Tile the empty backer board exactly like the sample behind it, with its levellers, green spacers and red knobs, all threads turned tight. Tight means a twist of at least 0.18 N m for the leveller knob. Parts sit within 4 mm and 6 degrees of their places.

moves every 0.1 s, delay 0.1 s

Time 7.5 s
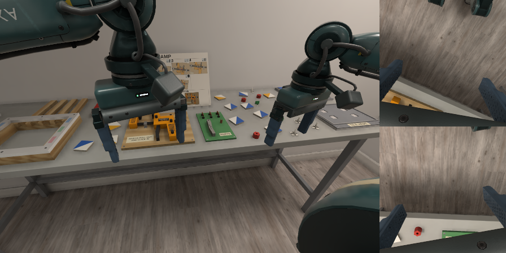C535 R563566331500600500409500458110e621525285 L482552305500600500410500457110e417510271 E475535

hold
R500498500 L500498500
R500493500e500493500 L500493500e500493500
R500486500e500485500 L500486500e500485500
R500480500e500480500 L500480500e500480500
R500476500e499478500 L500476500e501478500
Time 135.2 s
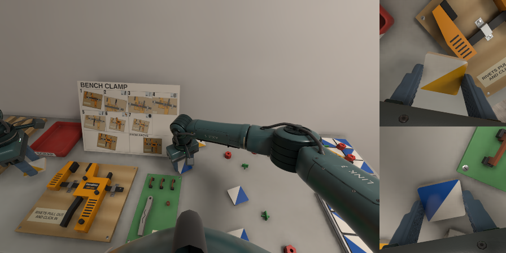C542 R496642344500600500414500449055e558567306 L377618325499600501551501414055e369543252 E500542

R500461499 L557500484499502499500
R501458499 L558500483500503499500
R506461494500503499500 L556500483500503499500e502499509
R511466488500507500500 L556500484500503500500e505500516
R513480484499508500500 L558500484500503500500e506501520
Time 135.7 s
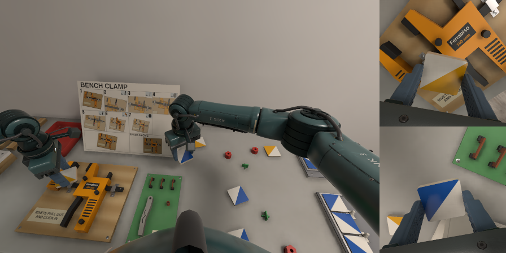C542 R497623343500600500413500451055e563559309 L406618317500600500547500412055e370543254 E500542

R513494485499508500500 L557500484e509502525
R508500490 L556500484500502499500e513502530
L556500484500503499500
L556500484500503499500
L554500484
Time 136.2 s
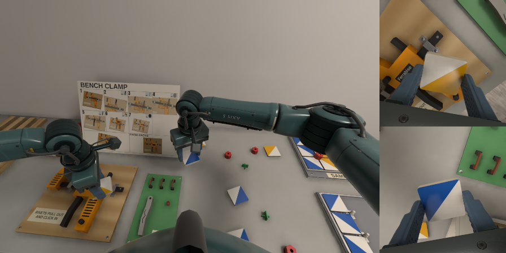C542 R502617337500600500408500460055e571557308 L437618308500600501542501409055e376544269 E500542

L544500487500502500500
L532499491
R500500500 L517500495e510500513
Le503498504
hold
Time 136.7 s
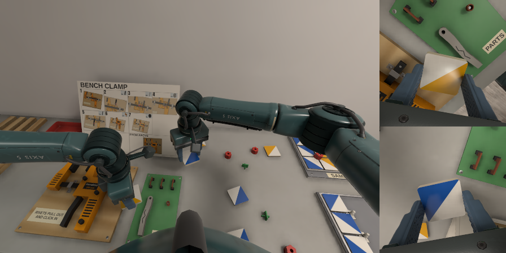C542 R501618337500600500408500460055e571557308 L458618302500600500540501408055e387547285 E500542

hold
hold
B500498498
B500495496
B500491493
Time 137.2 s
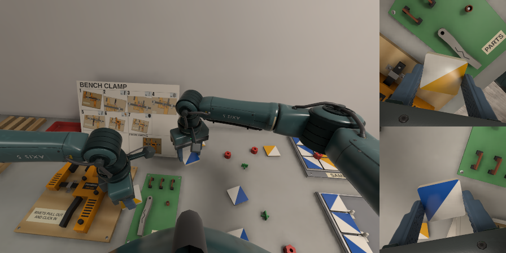C542 R502617337500600500408500460055e571557309 L458618302500600500540500408055e387547285 E500542

B500487489
B500483486
B500480483
B500477481
B500474479
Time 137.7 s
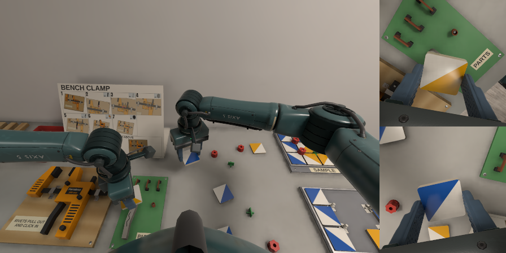C542 R502617337500600500408500460055e569557309 L458618302500600500540500408055e386547284 E500542

B500471476
B500469474
B500467473
B500466472
L500499500 B500464470
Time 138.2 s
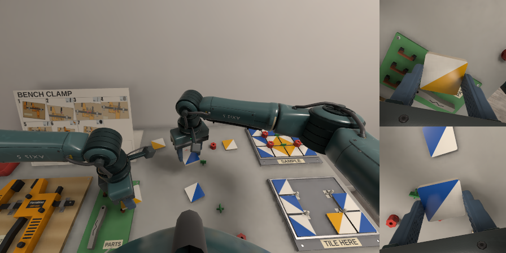C542 R502617337500600500408500460055e568557309 L458618302500600500540500408055e385547284 E500542

B499463469
B499463468
B499463468
B500462469
B500463470
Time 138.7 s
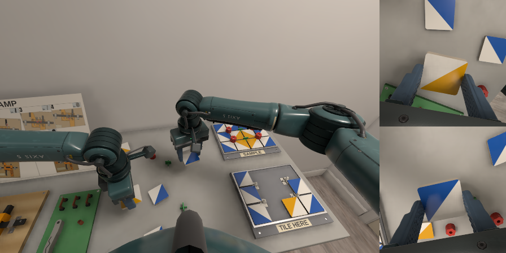C542 R502617337500600500408500460055e568557309 L458617302500600500540500408055e384547284 E500542

B500464470
B500466471
B500467472
B499469474
L500500500 B499471476
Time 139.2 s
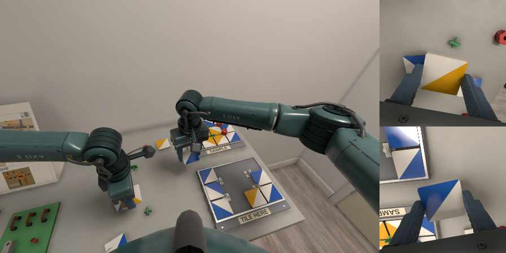C542 R502617337500600500408500460055e568557309 L458617302500600500540500408055e385547284 E500542

B500475479
B500477481
B500480483
B500483486
B500487489
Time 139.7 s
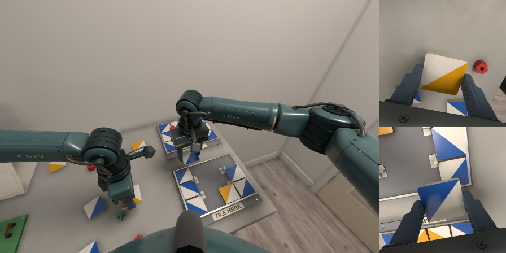C542 R501617337500600500408500460055e569557309 L458617302500600500540500408055e386547284 E500542

B500491493
B501495496
hold
hold
hold
